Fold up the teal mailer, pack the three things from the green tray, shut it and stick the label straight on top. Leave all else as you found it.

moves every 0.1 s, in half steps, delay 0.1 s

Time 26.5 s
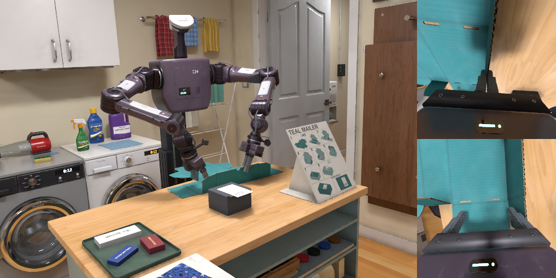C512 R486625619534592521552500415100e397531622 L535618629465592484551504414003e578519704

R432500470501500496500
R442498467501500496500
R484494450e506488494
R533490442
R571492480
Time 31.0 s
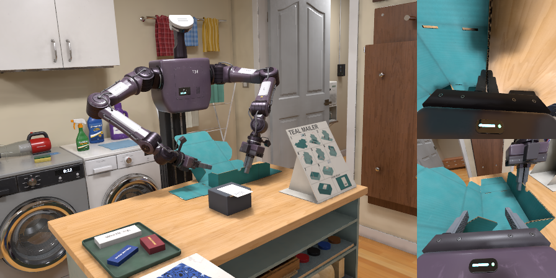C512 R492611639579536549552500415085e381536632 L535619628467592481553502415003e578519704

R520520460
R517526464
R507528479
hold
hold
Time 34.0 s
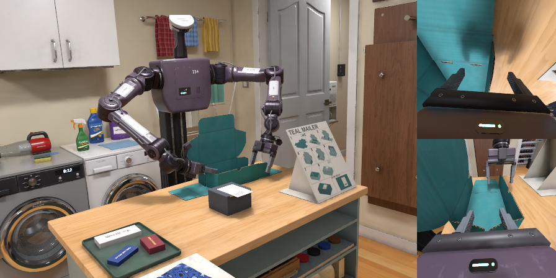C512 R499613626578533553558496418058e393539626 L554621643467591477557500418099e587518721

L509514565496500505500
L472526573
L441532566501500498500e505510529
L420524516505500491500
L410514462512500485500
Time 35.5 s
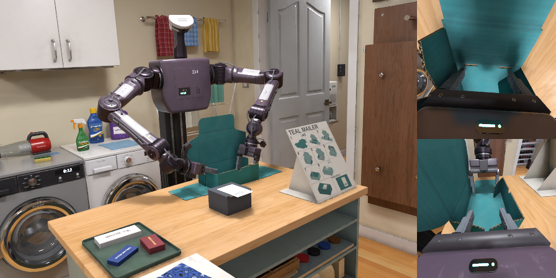C512 R499613626578533553558495419058e393539626 L540627656473594481557500418099e587522721

L594486569492500512500
L582488569492500512500
L530488572
L471488564
L431492514
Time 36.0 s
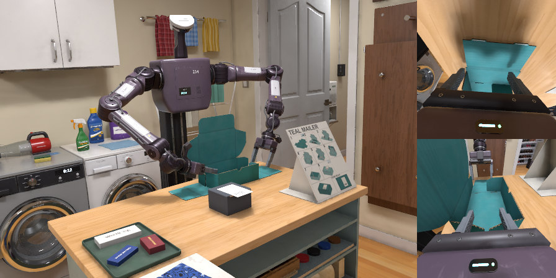C512 R499613626578533553558496419058e393539626 L557623675464590474557499418099e592517751

L427502462e502506439
L469516425503500499500
L512526413503500497500
L485524421507500492500
L436514429509500486500
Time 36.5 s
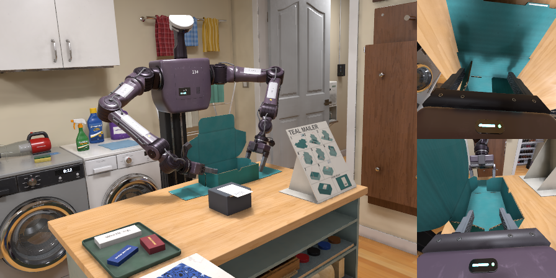C512 R499613626578533553558496418058e393540626 L548627662466591477557500418100e592519738

R499520502 L407508433510500482500e460512378
L404506435510498484500e449512380
L435502456506498489500e461508423
L475500487
hold
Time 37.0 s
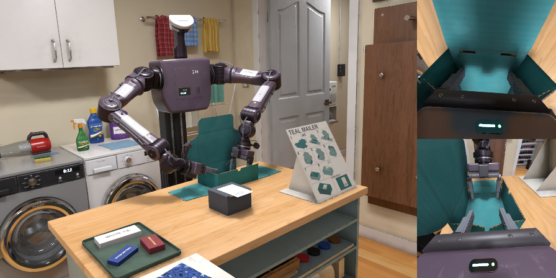C512 R499613625578533553558495418058e393539626 L529629647477596485557500418099e582523710

hold
hold
hold
hold
hold
L501500498
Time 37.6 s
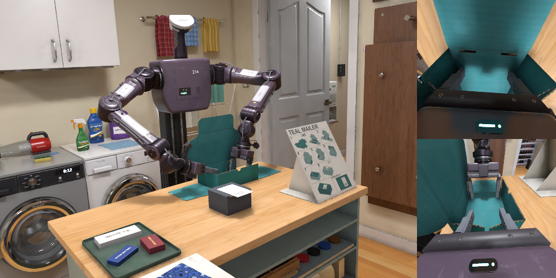C512 R499613625578533553558495418058e393539626 L529629648477596484557500418099e582523710

L503502499
L503502499
hold
hold
hold
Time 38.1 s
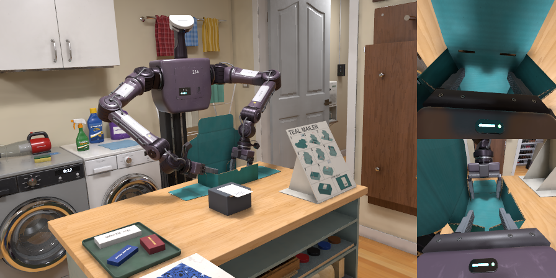C512 R499613625578533553558495418058e393539626 L529629647477596484557500418099e582523710

R499522508 L540498531495500509490
R503524510 L581496560488500515490
R503526510 L599494575487508512460e546482618
L597496574488522509460e528478595
L588496563493552495460e514472551
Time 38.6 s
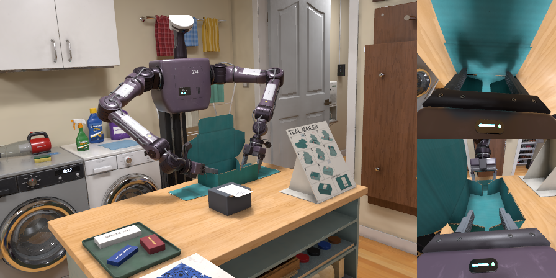C512 R499613625578533553558495418058e393540626 L545628659469593478553498415089e589521728

L581496554495580479460e505472510
L573494547495592473460e501476496
L571494546495594471500e499484502
R503524510497502501500 L570496548496596469460e499492508
L570496548496596469460e502494513
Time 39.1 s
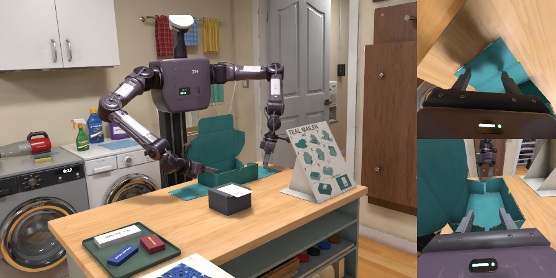C512 R499613625578533553558495419058e393539626 L566627674478597495478490403062e591514736

Re502512505 L568494547496596469500e503500527
Re505510504 L564498542497590471500e504508537
L538514526498556482500
L510528508500520494500
L499530497
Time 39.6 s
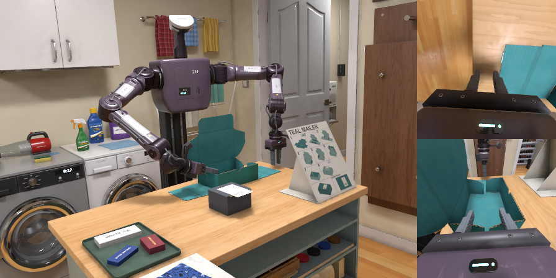C512 R499613625578534553558495419058e393539626 L580628684500600500419500441030e592515743

L496526494
L488514492
L483504488
L483496488
L488484492499500502500
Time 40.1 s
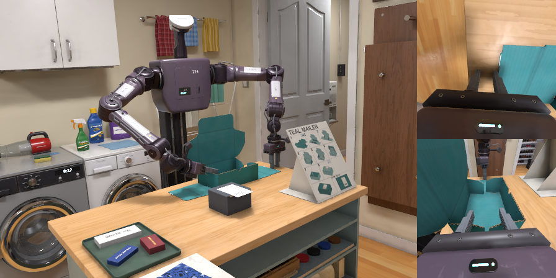C512 R499613625578534553558495419058e394539626 L578631682500600500419501442029e592517739

L491470495
L490462492
L486460491
L483460488
L478462484
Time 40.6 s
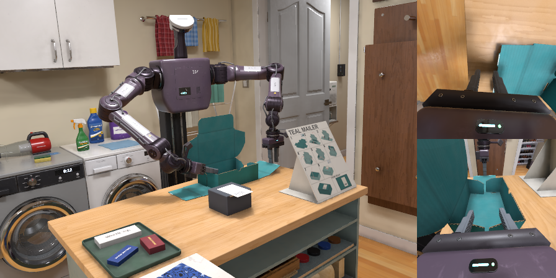C512 R499613625578534553558495419058e393539626 L577623681501600501419501442029e592514740

L471466479497500503500
L464476475492500512500
L465488473487500519500
L473498480490502516500
hold
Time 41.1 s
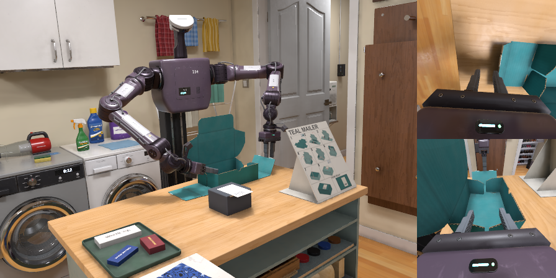C512 R499613625578534553558495419058e394539626 L570616676493600495419491442029e592513742

hold
R501524509
L498504499496500505531
L491516495481498525500
L484526492466498549500
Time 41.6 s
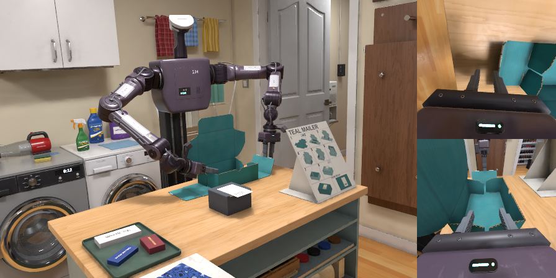C512 R499613625578533553558495419058e393540626 L569617675488599492419485443029e592513743

L484530492458500559500
L485524488457500555500e494522542
L473500480473500535500
L456478468
L444470459
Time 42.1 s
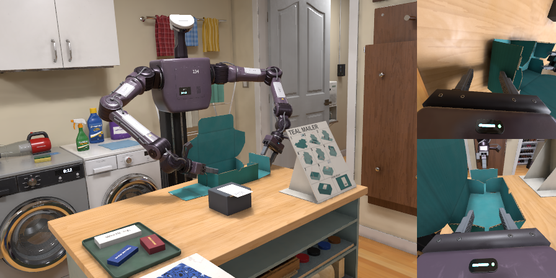C512 R499613625578534553558495419058e394539626 L563621671450579464436438454060e592519756

L441468456
L437470455
L436474452
L442486459
L451494464
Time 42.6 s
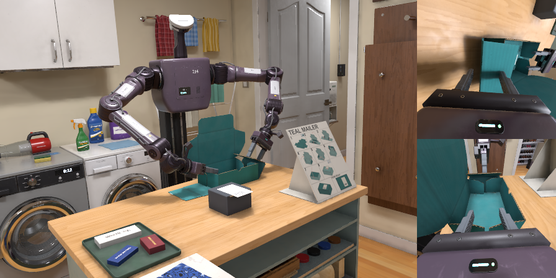C512 R499613625578533553558495419058e394539626 L546613659450579464436438454060e592519749

L454504467501500496500
L456512470507500492500e495502437
L467524480519500475500
L479532488534502459500
L486536497547504457500
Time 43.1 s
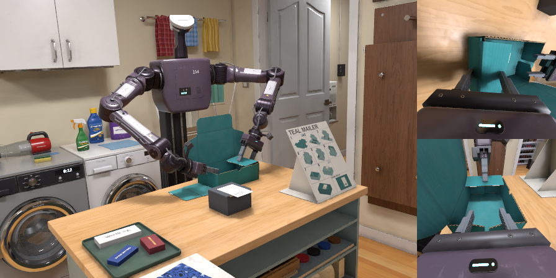C512 R500613626577534554558495419058e394540626 L536616652461588473429453448061e591520734

L492538504559506466500
L499536515564508480500
L507532524562508492500
L518528532556504496500
L524520534547500499500e424516427
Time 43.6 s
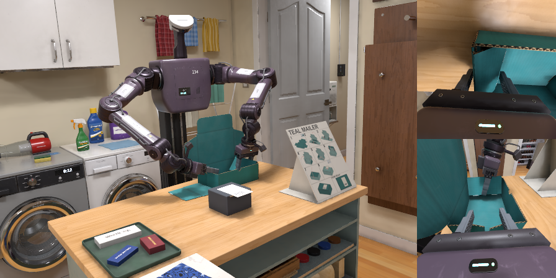C512 R500613626578533554558496419058e394540626 L535625654482595525419500442061e574520698

L517510523528498499500e451506459
hold
hold
hold
R497516503503500503500 L505500504500500500460
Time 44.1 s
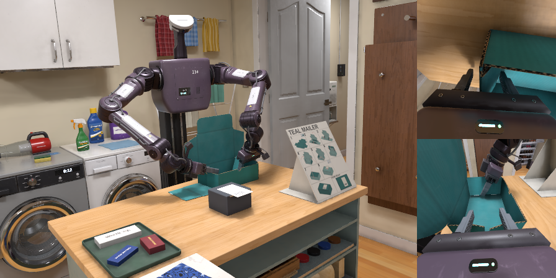C512 R500613626578533554558496419058e393540626 L538627658482589541419510442061e563522689

R497508503508500507500 L503500503500500500460
R499506504 L503500503500500500460
hold
R499508504501500503500
L504502508500500500463
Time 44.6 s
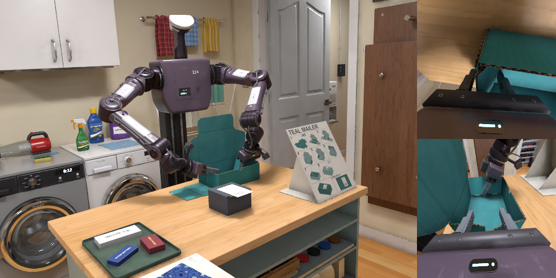C512 R500613626577533555558499419058e394540626 L538627658482589541419510442043e564522689

L506508508
L504516508
L502522505
L502530505
L499536504
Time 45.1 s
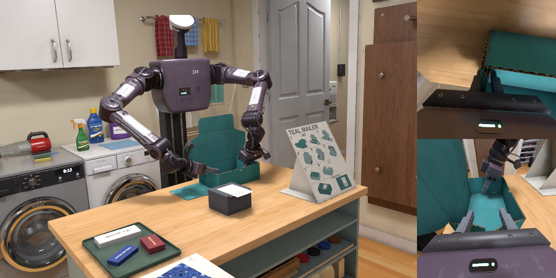C512 R500613626577533555558499419058e394540626 L539628658481590539419509441018e565522690

L496540505
L496540505
L494540506
L493538508
hold
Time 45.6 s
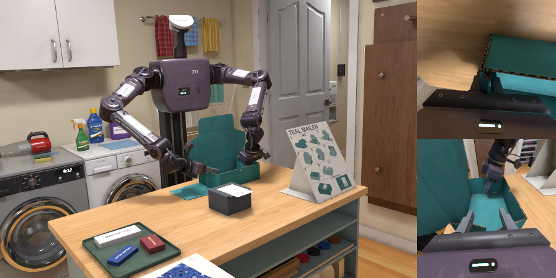C512 R500613627577533555558499419058e395540626 L540629658485592536419509442018e565522691

hold
R501508503502494501500 L496520511514500507492
R505508504502490501500 L502506513
R506508506499488502500 L502496511
R503510510497488501500 L501490509
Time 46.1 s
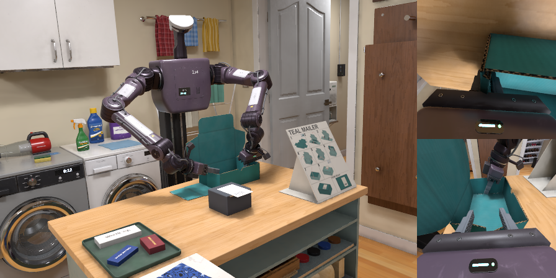C512 R500613627574532559562499422058e397540625 L540629658484591538419509443016e565522691

R501510509499492502500 L499492510
L499496510
hold
hold
L501506509
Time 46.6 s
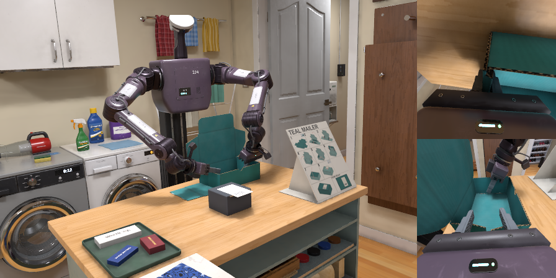C512 R501613627571533562566500425058e400539623 L540628658482590539419509442014e566522691

L501512509
L501518509
L501524509
L501532509
L501536509
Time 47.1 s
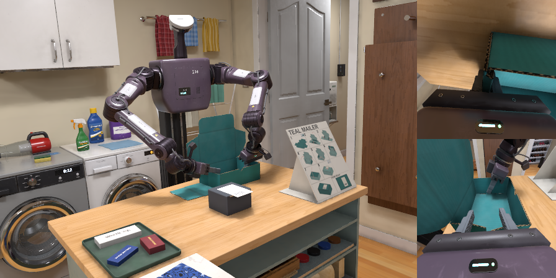C512 R501613628571533562566499425057e400539623 L540628658482591538419508441014e566522691

L500538511
L500538513
L500538513
hold
L499534515
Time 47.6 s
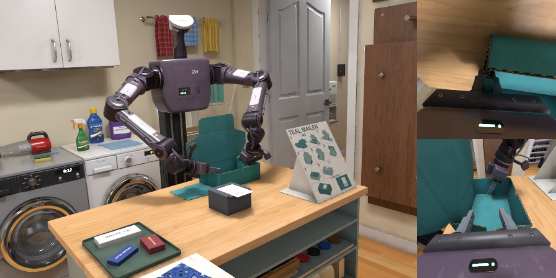C512 R501613628571533562566499425057e401539623 L541630658483592535419508442014e566523691

hold
hold
hold
R500496500500500500473
R496484494496496501500 L497532514
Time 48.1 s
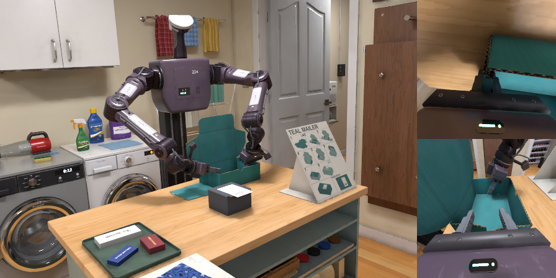C512 R501613628571533562566499425057e401539623 L541630658484592535419508442014e566523691

R474476476474476501500 L498522512
R449482459454454505500 L498514512
R436498448444446508500
R430516446440444509500 L498518512514498503500
R426528444440444509500
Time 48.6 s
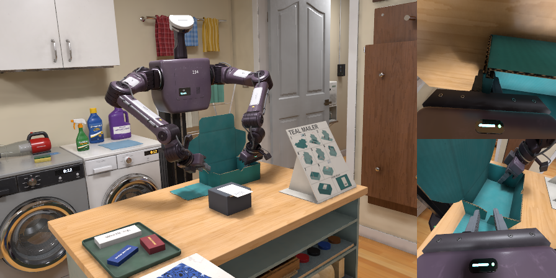C512 R490611618548558566587480454030e406524618 L541629657483592536419508442014e566523691

R427532443440444507500e541444493
R428532441440444507500e520466497
R427534443442444509500e501488498
R428534445441444511500e480504502
R428532445440442509500e461506503
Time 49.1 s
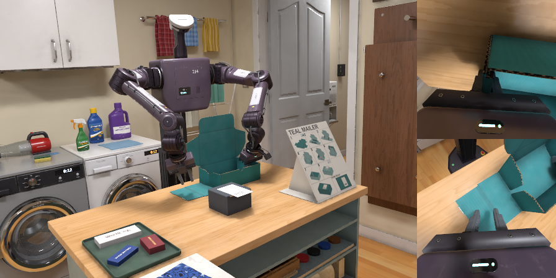C512 R470619603514591540596478516030e413511616 L541630657483592535420508441014e566522691

R427532443440442509500e451506506
R431530448444448508500
R460518469466468505500
hold
R501502498
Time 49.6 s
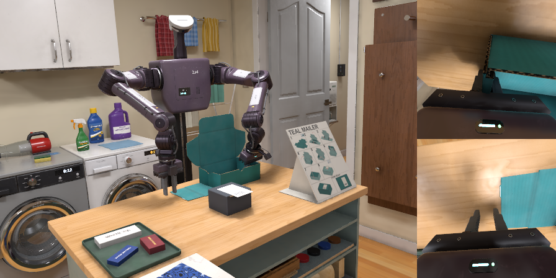C512 R454626591500600500581499559030e401512618 L541629657483592536420508441014e566523691

R502500501
hold
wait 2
R503500503
hold
hold
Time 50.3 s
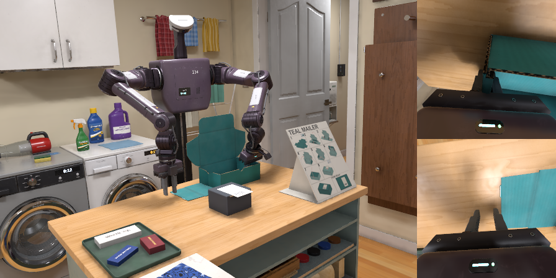C512 R455626592500600500581500559030e401512618 L541629657483592536420508441014e566523691

hold
R508516503497500501500
R515530505 L500518513
R515532505
R511524504
R514512507
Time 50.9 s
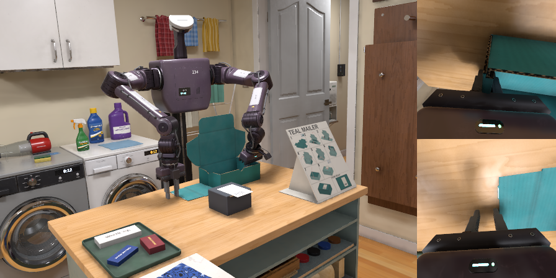C512 R457631592500600499581501559030e405514617 L541629657483592536420508441014e566523691

R518502515
R518494515
R515484512
R516470510
R518460510
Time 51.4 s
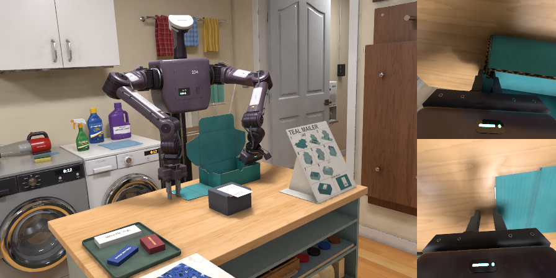C512 R458630593499600498581502558028e406515617 L541629657483592536420508441014e567523692

R521458514
R524460515
R528462518
R533466522503498497500
R538478526508498488500
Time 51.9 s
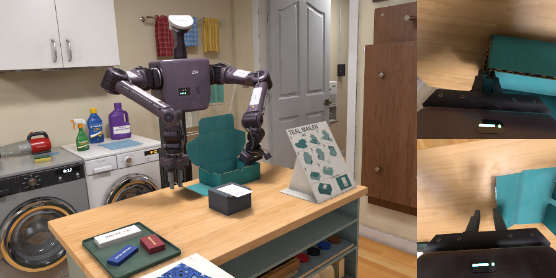C512 R461620596499600499581502559029e404510617 L541630657483592536420508441014e566523691

R539490527513500481500
R529500519511500487500
hold
hold
R503502503501500498500
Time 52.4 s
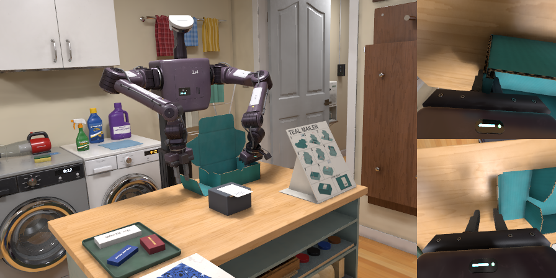C512 R468616600508600505580491559030e402510617 L541630657483592536420508441014e566523691

hold
R502500501
R503502503503500497530
R506514506519500477500e472514507
R511528510536500453500e453528513
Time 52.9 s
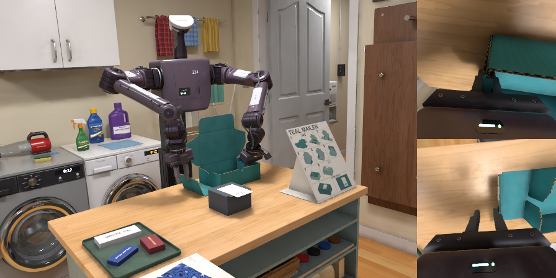C512 R468617600510599506580489559030e401510618 L541630657483592536420508441014e566523691

R512532508544500441500e456548516
R514524509541500444500e475554512
R528502518523500466500e492528506
R546480533507500487500
R559468542
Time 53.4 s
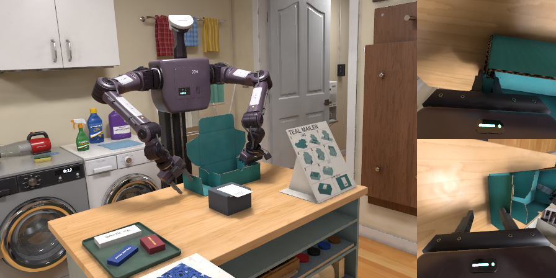C512 R472622603549580536564439547060e393519621 L541630657483592536420508441014e566522692

R559470544
R563472545
R564474546
R559482542
R553494538
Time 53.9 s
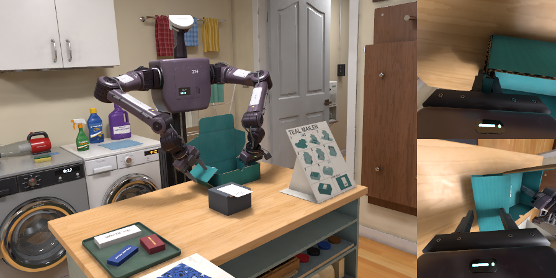C512 R488614615550579536564439547060e395519620 L541629657483592536420508441014e566522691

R551504537499500504500
R547514536494500511500
R535524527483500526500
R518532515470498543500e595482483
R506534508473496558500e636472488
